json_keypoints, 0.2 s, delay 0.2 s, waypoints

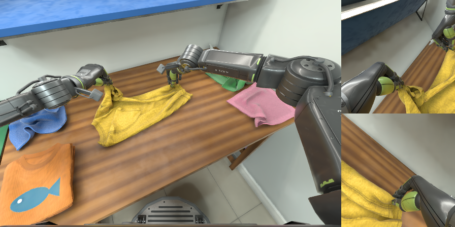R 630 -5 42, 6 3 -100, 90 42 7, 0, tips 17 40 125, 22 53 126, 7 51 125, -13 47 122, -28 49 109. L 551 250 108, 49 -11 -87, -85 17 -50, 0, tips 15 -49 124, 23 -53 126, 3 -48 126, -12 -47 122, -28 -49 109. Base. Head 0 52. Camera 98 2 488, 62 0 -78, 0 -100 0
{"right": {"points": [622.9, -8.7, 162.1, 621.4, -9.5, 41.7, 639.4, -1.1, 43.1], "thumb": [16.6, 39.5, 125.3], "index": [22.2, 52.6, 126.4], "middle": [7.3, 50.8, 125.4], "ring": [-12.6, 47.2, 121.8], "little": [-27.8, 48.8, 109.0]}, "left": {"points": [492.5, 262.6, 212.2, 542.5, 251.4, 103.3, 559.5, 248.0, 113.2], "thumb": [15.2, -49.4, 123.7], "index": [22.9, -52.7, 126.4], "middle": [3.1, -47.8, 125.9], "ring": [-12.5, -46.9, 121.9], "little": [-28.1, -48.8, 109.5]}, "base": [0.0, 0.0, 0.000], "head": [-0.001, 0.899]}

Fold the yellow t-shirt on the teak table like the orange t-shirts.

{"right": {"points": [629.1, -6.2, 158.2, 627.7, -7.1, 37.8, 645.8, 1.4, 39.2], "thumb": [20.9, 83.4, 99.7], "index": [18.4, 25.0, 112.1], "middle": [4.9, 39.2, 118.4], "little": [-27.7, 48.7, 109.0]}, "left": {"points": [544.7, 281.0, 185.9, 593.6, 279.5, 75.8, 611.2, 279.2, 85.5], "thumb": [20.6, -86.8, 100.9], "index": [18.4, -26.6, 112.9], "middle": [5.2, -34.5, 117.8], "little": [-28.0, -48.8, 109.5]}, "base": [-0.3, 0.2, 0.000], "head": [0.001, 0.899]}
